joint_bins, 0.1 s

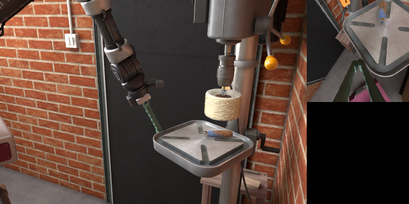R joints 28 45 15 111 -104 11 -77, 610 -179 963, 41 -15 -90, -36 -93 0, 0. Torso joints 317. Camera 71 -804 1355, 60 73 -33, 77 -63 0

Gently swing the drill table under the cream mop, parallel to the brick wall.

135 128 130 129 123 127 128 0 128
